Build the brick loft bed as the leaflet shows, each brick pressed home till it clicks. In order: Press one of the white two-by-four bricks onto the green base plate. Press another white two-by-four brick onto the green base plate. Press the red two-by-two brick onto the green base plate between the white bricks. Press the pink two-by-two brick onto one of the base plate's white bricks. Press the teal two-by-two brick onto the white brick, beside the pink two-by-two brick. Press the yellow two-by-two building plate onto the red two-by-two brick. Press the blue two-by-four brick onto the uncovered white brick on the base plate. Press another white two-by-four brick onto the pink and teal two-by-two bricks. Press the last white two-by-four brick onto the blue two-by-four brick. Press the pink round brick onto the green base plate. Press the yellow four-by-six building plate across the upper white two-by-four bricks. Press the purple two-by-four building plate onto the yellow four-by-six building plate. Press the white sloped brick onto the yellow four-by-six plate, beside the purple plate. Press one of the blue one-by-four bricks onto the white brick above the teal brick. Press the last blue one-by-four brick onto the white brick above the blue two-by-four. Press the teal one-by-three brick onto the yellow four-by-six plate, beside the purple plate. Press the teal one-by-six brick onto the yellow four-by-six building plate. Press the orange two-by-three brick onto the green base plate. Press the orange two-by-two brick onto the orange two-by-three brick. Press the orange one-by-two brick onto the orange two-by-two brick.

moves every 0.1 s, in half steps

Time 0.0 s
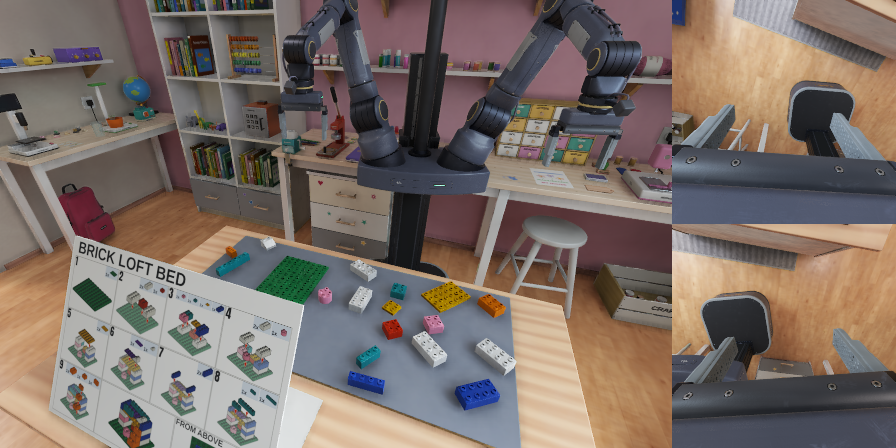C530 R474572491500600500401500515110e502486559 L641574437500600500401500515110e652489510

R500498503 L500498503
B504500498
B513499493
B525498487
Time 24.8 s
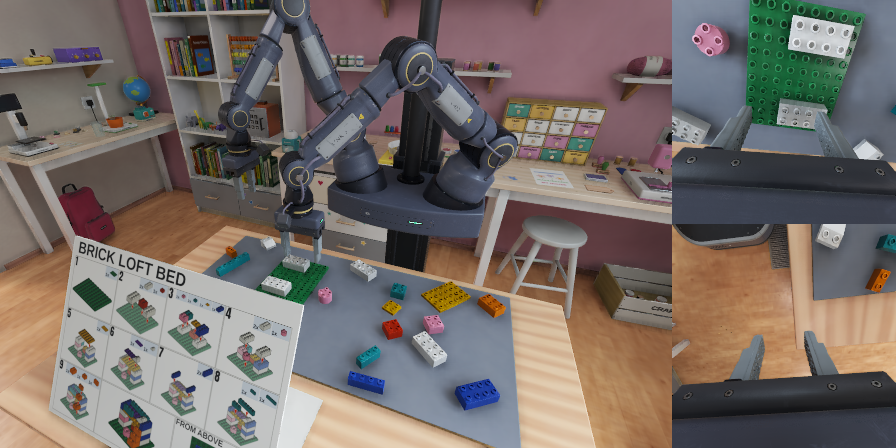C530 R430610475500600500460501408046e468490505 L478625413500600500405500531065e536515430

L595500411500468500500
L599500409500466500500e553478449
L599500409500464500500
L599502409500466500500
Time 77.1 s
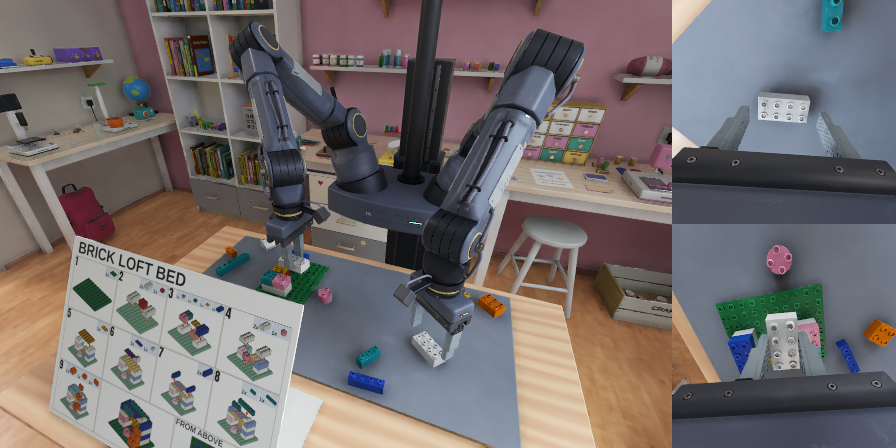C530 R470619401501600500454500411031e452511459 L542628354500600500455500589078e581514394

R424502478501482501500
R457514487499488501500
R481514494499494501500
R496510499
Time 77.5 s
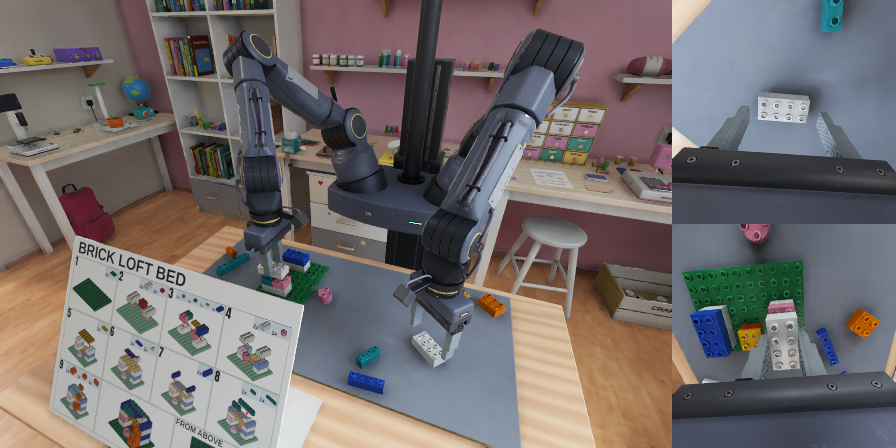C530 R461621398500600500460500408031e448516460 L542628354500600500455500589078e581514394

hold
hold
hold
R506502500
R508506500
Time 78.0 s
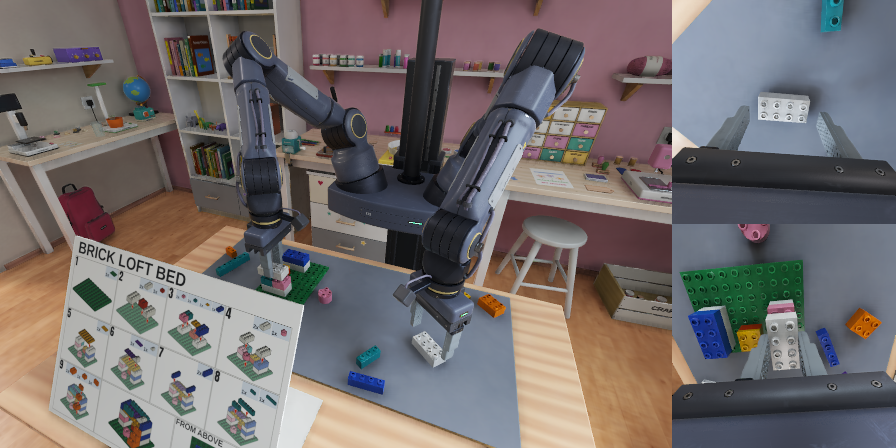C530 R461622398500600500460500408031e448516459 L542628354500600500455500589078e581514394

R507510501
R504508501
R503506500
hold
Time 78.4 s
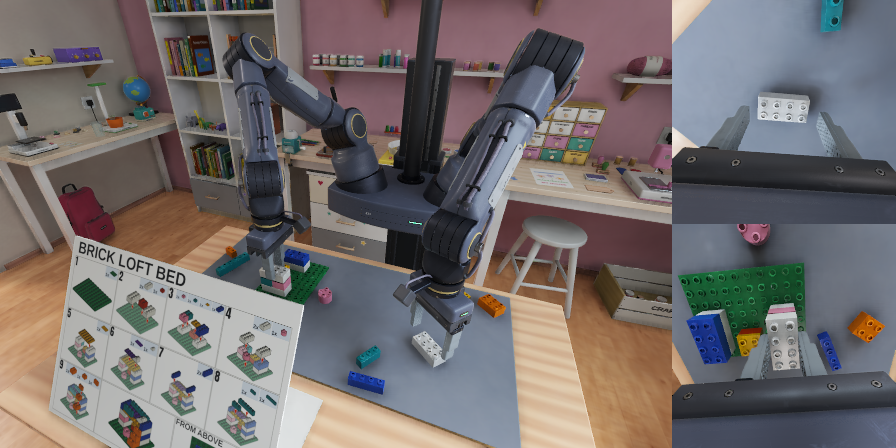C530 R462623398500600500460500408031e448517458 L542628354500600500455500589078e581514394

hold
R503510503
R503520506501500499500
R503528508
R502534510504500498500
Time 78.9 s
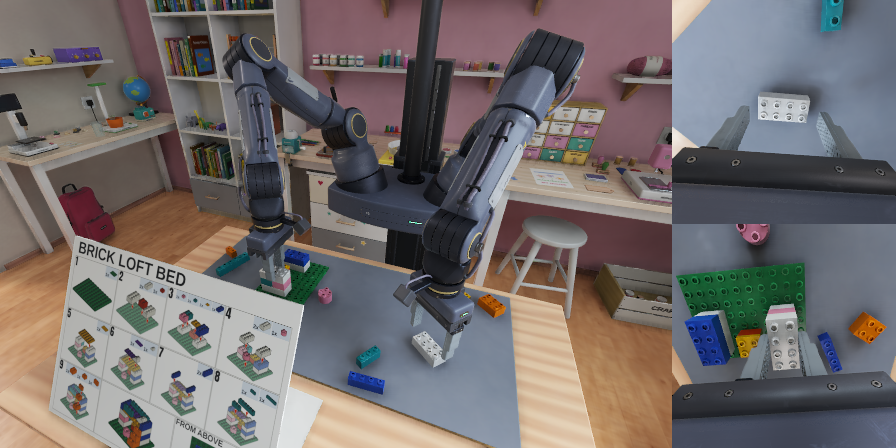C530 R462624398500600500460500408031e448517458 L542628354500600500455500589078e581514394

hold
hold
hold
hold
R503516506501500499500 L500512500
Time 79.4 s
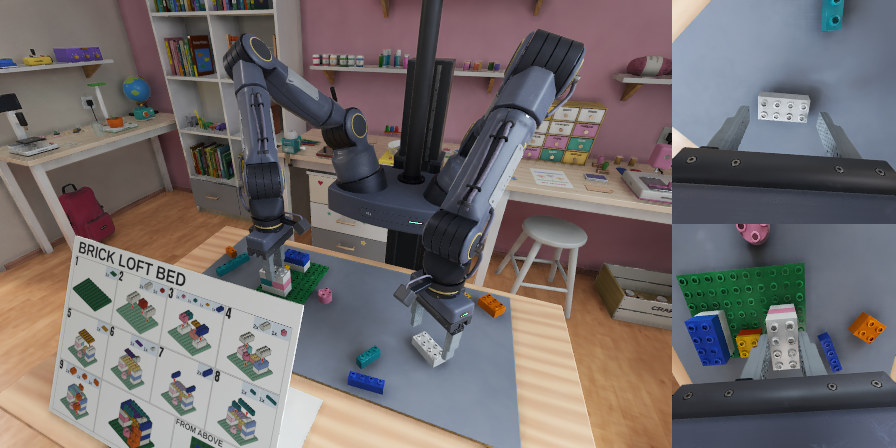C530 R462624398500600500460500408031e448517458 L542629354500600500455500589078e581515394

R501502501500500500500 L500524500
R503500500 L500530500
L500528503
L503518503
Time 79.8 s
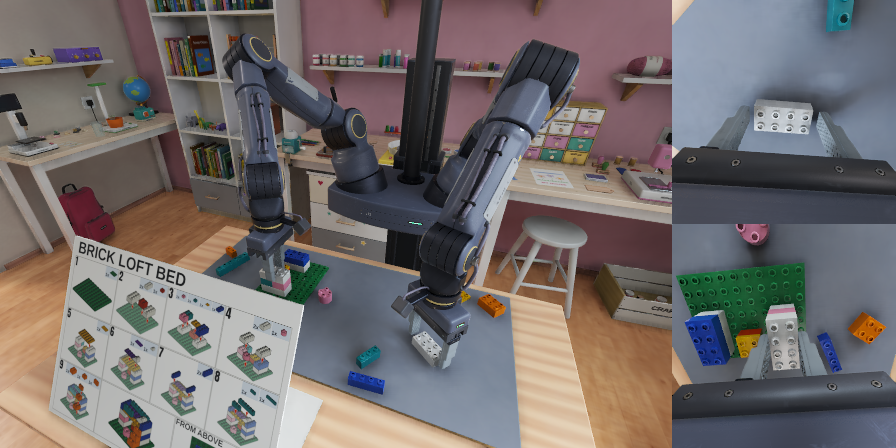C530 R462624398500600500460500408031e448517458 L542635354501600500455500589078e579518392

L501506501
L501500501
R503500503500500500512 L501500501501500501460
L501500501501500501460
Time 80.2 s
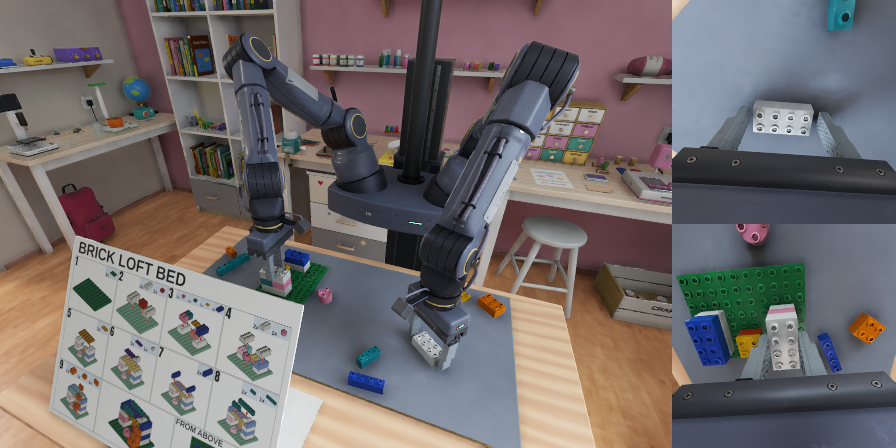C530 R462624398500600500460500408031e448517458 L542635354500600501455500589078e579518391

L501498501499500501460
L501498501
L501500501500500500460
L501500501500500500490
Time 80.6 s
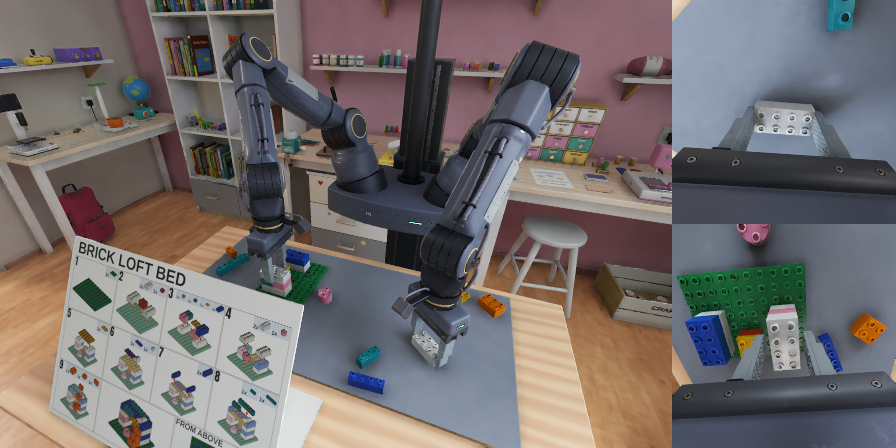C530 R462624398500600500460500408043e448517458 L542635354500600500455500589063e579518391

L501500501500500500490
L503500500500500500490
hold
hold
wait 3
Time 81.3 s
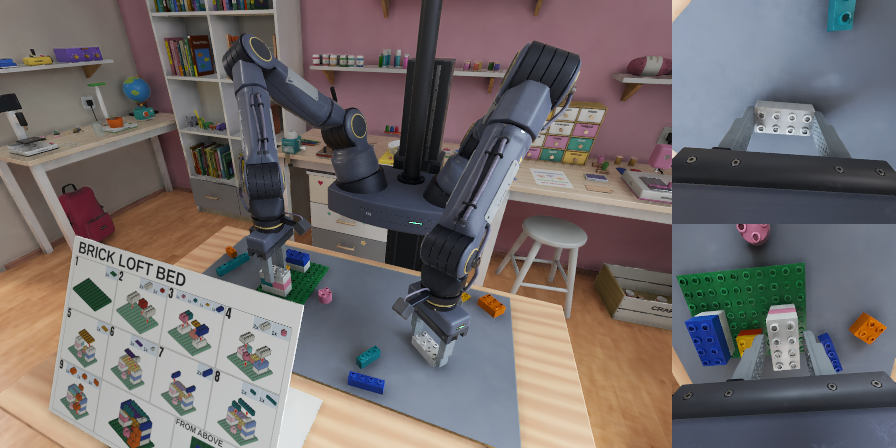C530 R462624398500600500460500408043e448517458 L542635354500600500455500589063e579518391

R501476501
R500454506500504500503
R491450527500522500500
R480462550500542500500e503464552
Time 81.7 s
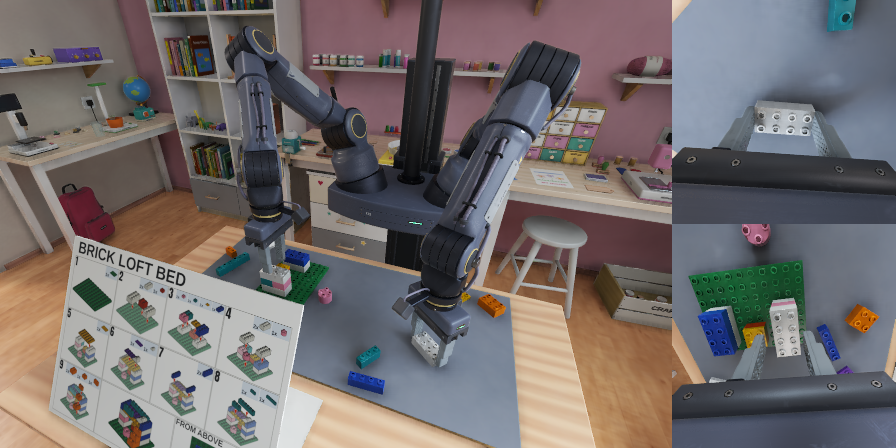C530 R462618399500600500457500410043e449512462 L542635354500600500455500589063e579518391

R473476567500556500500
R469486577500562500500 L503496503
R469490580500566500500 L503478503
R469490580500566500500 L497458506
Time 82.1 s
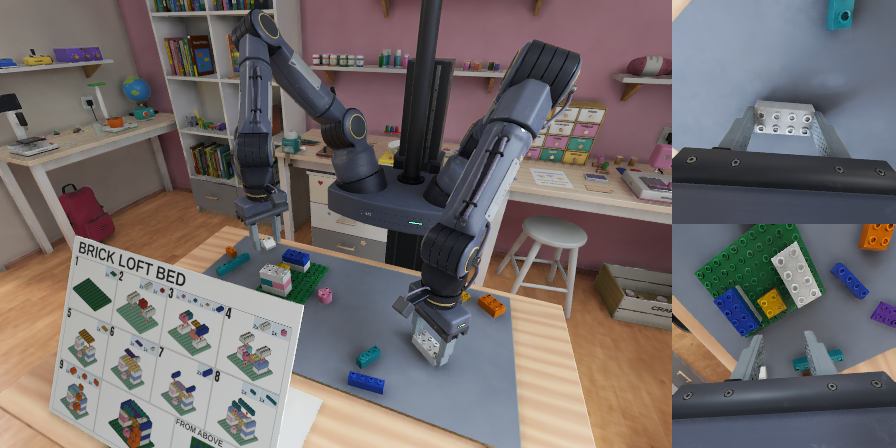C530 R455614415500600499420500440046e451504475 L542634354500600500455500589063e580517392

R467490582500568500500 L478450521500494500500
R466490583501568499500 L456454541500488500500
R466490583501568499500 L431468565500480500500
R467492579500566500500 L415484582500476500500
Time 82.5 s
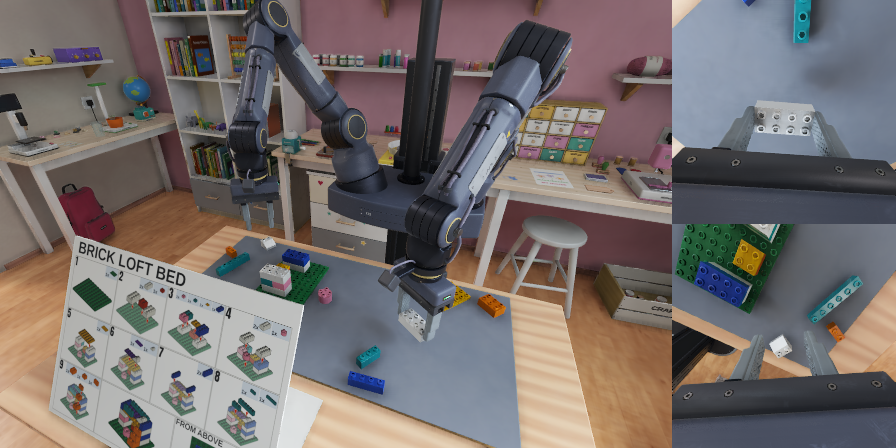C530 R447612433500600500401500485046e456497487 L534625362500600500447500585063e576511398

R467492582501568501500 L404488591500474500500
R467490582501568501500 L403490592500472500500
R467490582500568500500 L403490592501472501500
R467490582500568500500 L403488592501472501500
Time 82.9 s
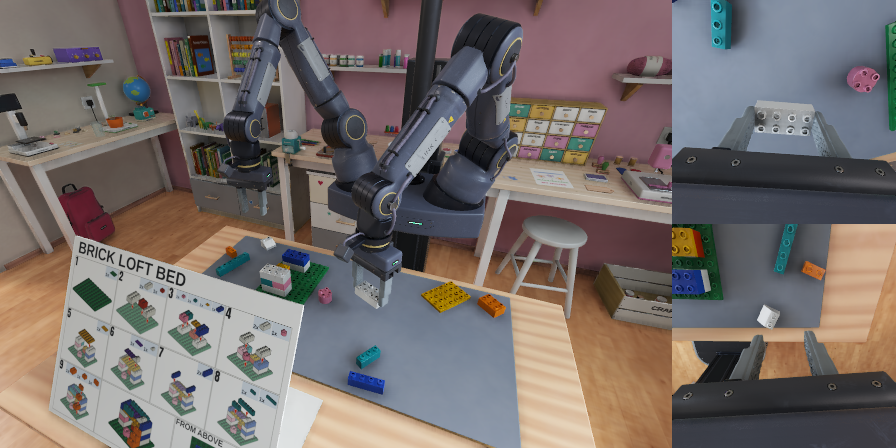C530 R441610448500600500404500529046e463493497 L515623379500600500433500575063e561508409

R467490582500566500500 L403488592500472500500
R469490580500566500500 L403490592500472500500
R469490580500566500500 L404488591500472503500
R471492575501562499500 L407488591500474503500
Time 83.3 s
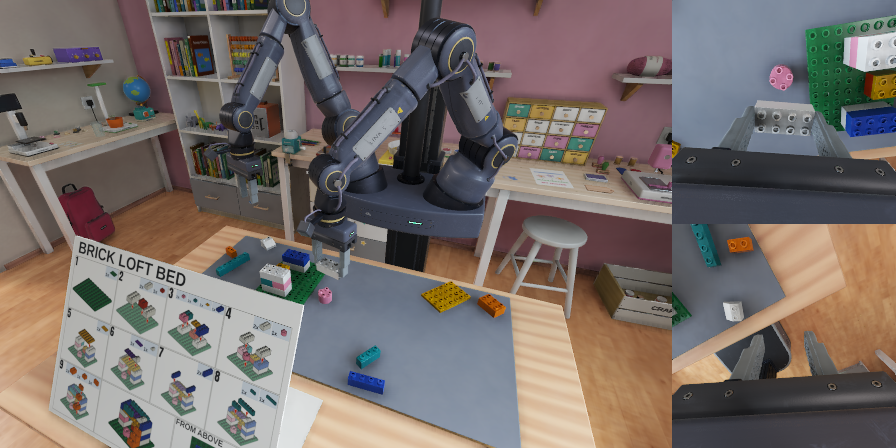C530 R433608467500600499434501575046e469490503 L492621401500600500418500557063e546510422

R479502554501546499500 L405488589500474500500
R487512532501526501500 L411492584500474500500
R496510513501510501500 L437502562501482501500
L460512540500488503500
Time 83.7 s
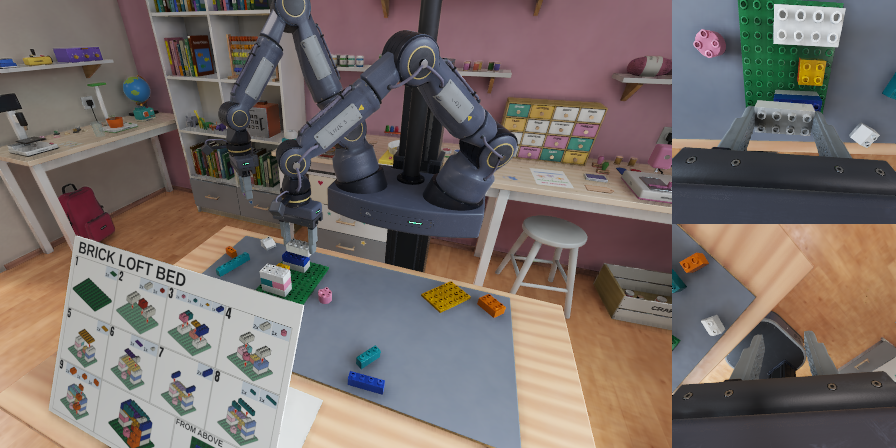C530 R429610475500600500454500589046e469490504 L474619418500600500409500542063e535515434

R503498500 L485514516
L495510506
hold
hold
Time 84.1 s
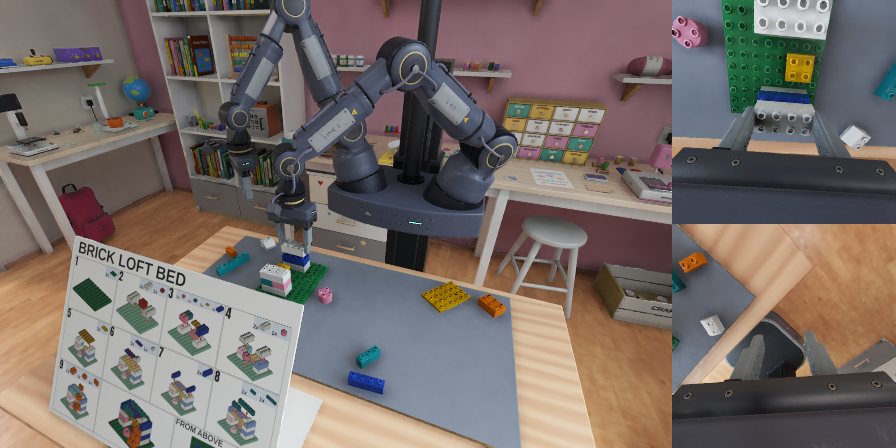C530 R430610475500600500454500589046e469490504 L471622420500600500408500540063e533517435

hold
hold
hold
L504498498
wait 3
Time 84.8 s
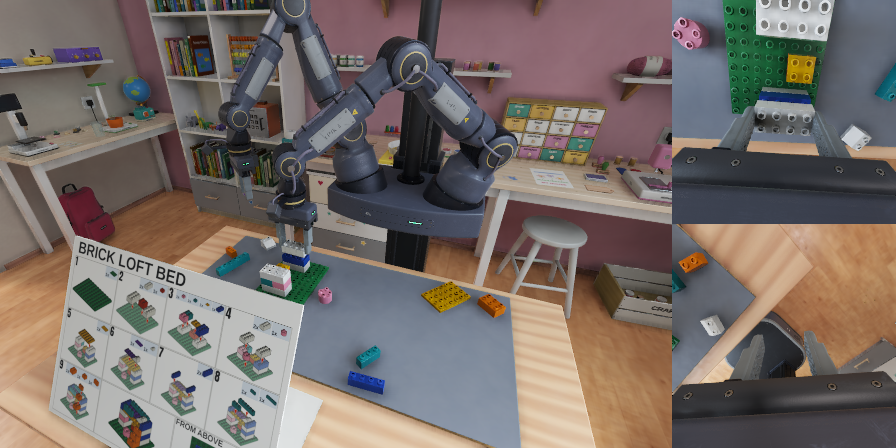C530 R430610475500600500454500589046e469490504 L471622420500600500408500540063e533516435

L503502500
L501504499
L501508499
L501508499500498500500
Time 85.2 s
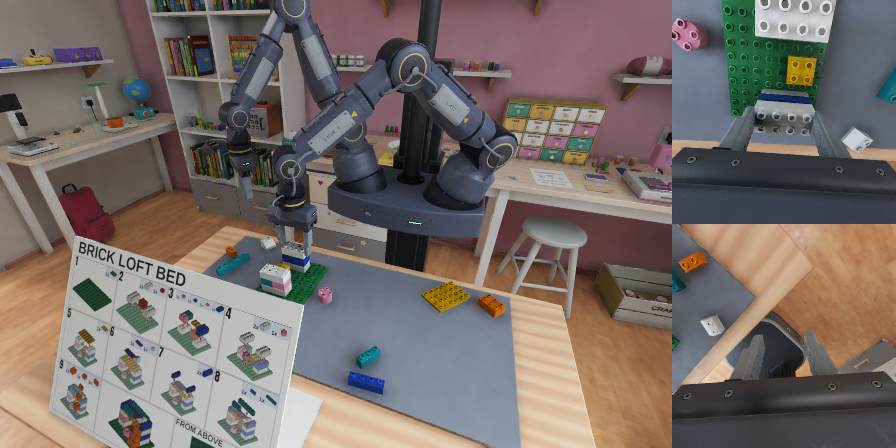C530 R430610475500600500454500589046e469490504 L471623420500600500408500540063e533517435

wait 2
L506512503501500499500
L509522503
L511532502500500497500
L511538502501500496500
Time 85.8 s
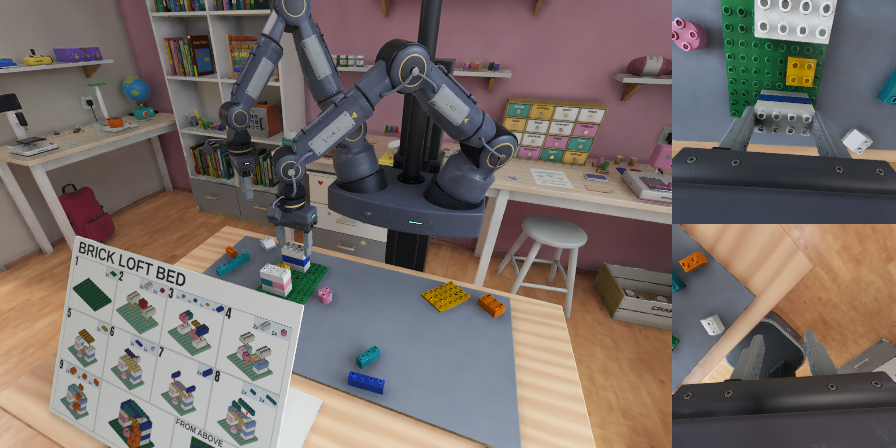C530 R430610475500600500454500589046e468490504 L471624419499600500408499540063e532518434

L513536504
hold
hold
L507518501501500496500
L504504501501500499512
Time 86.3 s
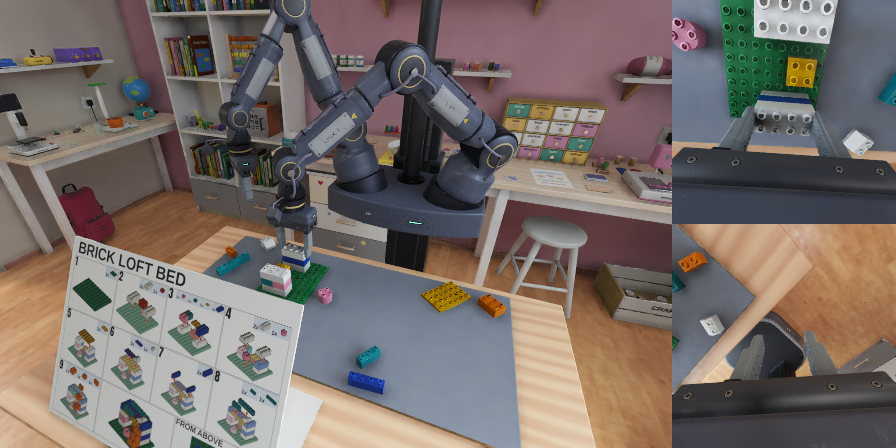C530 R430610475500600500454500589046e468490504 L471624419500600500408500540063e532518434

L503500500
L503500500500500500500
hold
hold
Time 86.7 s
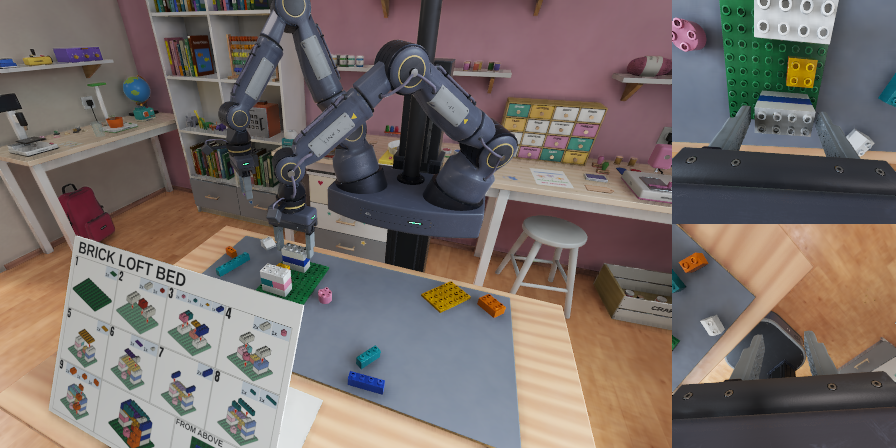C530 R429610475500600500454500589046e469490504 L471624419500600500408500540075e532518434

hold
L503498503
hold
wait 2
L500476500
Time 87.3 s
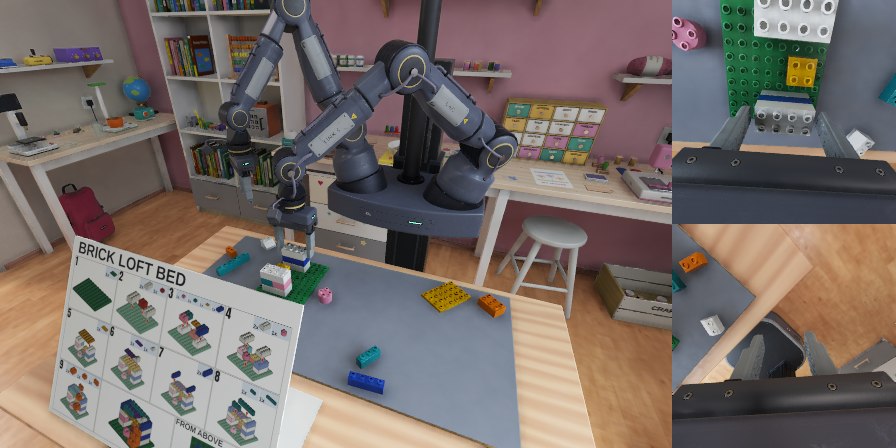C530 R430610475500600500454500589046e469490504 L471624420500600500408500540075e532518435

L503456500500502500503
L525452493500506500500
R504500498 L559466484500512500500
R516500482 L595482471500518500500
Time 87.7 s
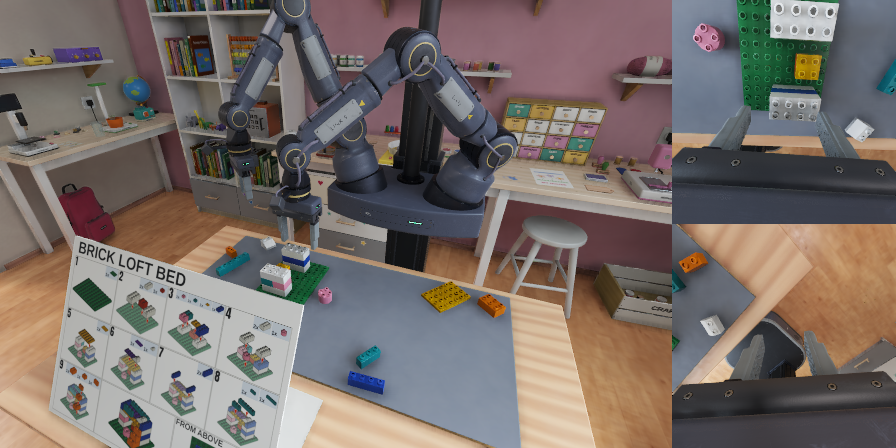C530 R430610475500600500454500589046e469490504 L476616418500600500410500544078e538511434

R531502464 L622496466500524500500
R552506433 L630508463500526500500
R569508409 L630514463500526500500
R579510398 L629518462500526497500
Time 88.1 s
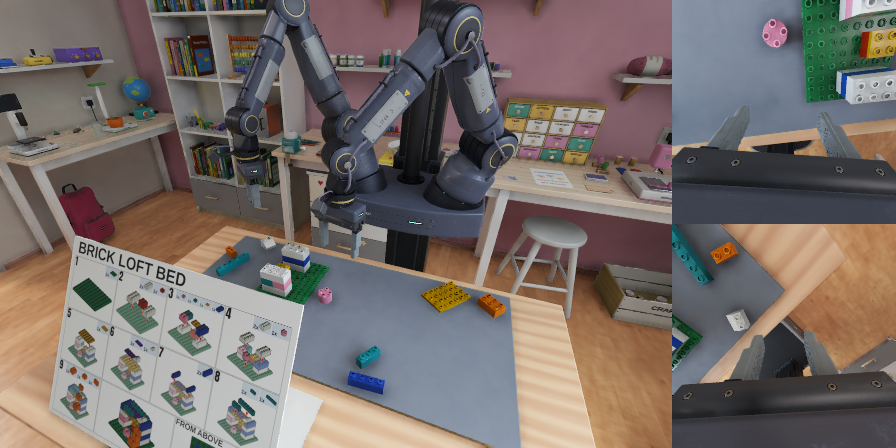C530 R437611464500600500454500589046e467491500 L499617411499600500418499558078e554501426

R580510397 L630518463500526497500
R581510395e474516440 L630518463500528500500
R581508395 L630518463500528500500
R581508393 L633518463500526500500
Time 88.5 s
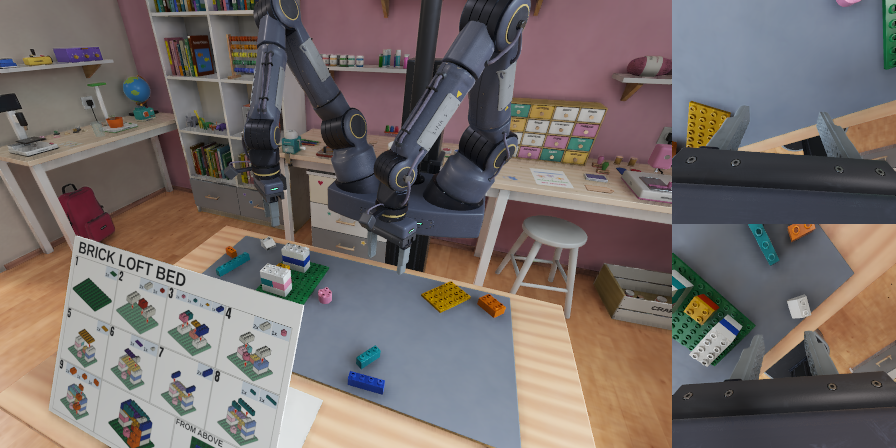C530 R456614439500600501453499589046e462494487 L530621402500600500434500575078e570497418

R579508395 L626518465500526500500
R579510398 L623518465499526499500
R579510398 L615518468499524499500
R580514397 L584520477500516500500
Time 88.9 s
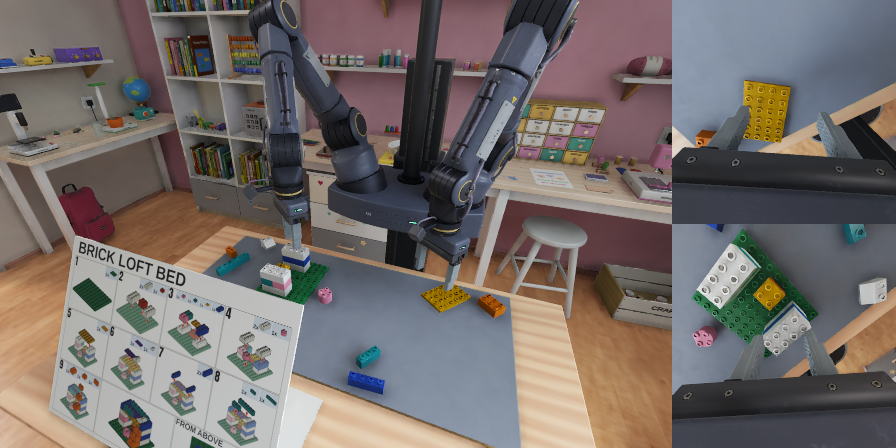C530 R472616416500600501454499589046e463499467 L556625394500600500449500586078e587496412

R579522398 L546522489500508500500
R575536403e526548401 L520514497500504497500
R566548411e528554408
R545544443e522544436
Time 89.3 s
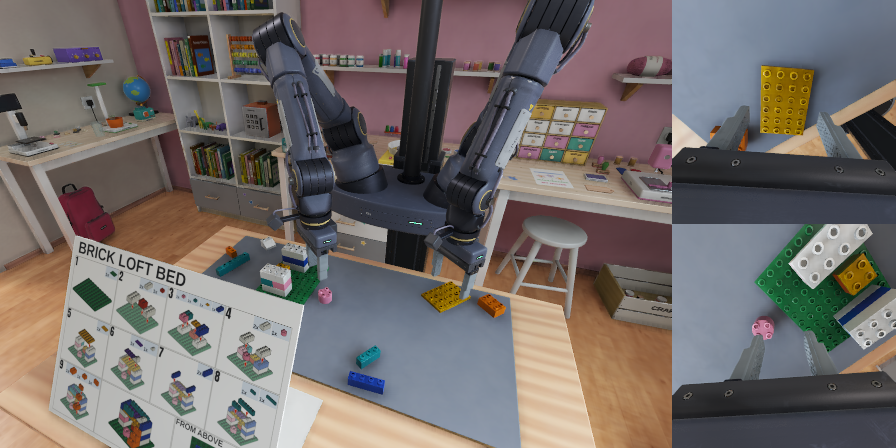C530 R488623395500600501454499589046e469509446 L562628392500600500453500588078e589498410

R526536469
R508520488
L500500500
hold
